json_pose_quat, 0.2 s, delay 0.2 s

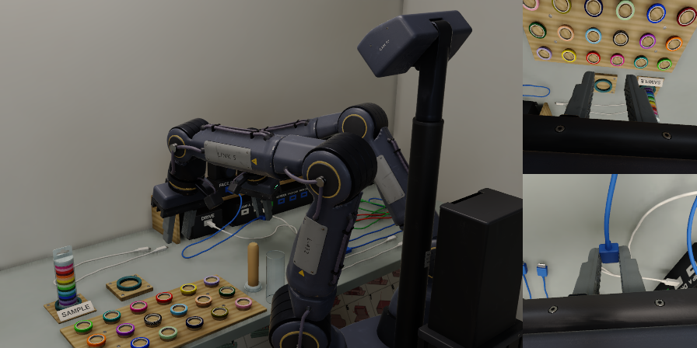R 562 -113 907, 9 -28 -95, 95 31 0, 19. L 337 291 1047, 31 -1 -95, 0 100 -1, 32. Base. Camera -691 889 1593, 74 -58 -34, -62 -79 0
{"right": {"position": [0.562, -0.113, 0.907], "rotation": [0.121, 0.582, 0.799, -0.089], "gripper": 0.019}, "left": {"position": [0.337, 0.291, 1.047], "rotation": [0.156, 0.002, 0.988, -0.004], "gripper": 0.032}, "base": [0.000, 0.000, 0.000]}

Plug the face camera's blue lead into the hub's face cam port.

{"right": {"position": [0.600, -0.217, 0.922], "rotation": [0.100, 0.367, 0.924, -0.036], "gripper": 0.000}}
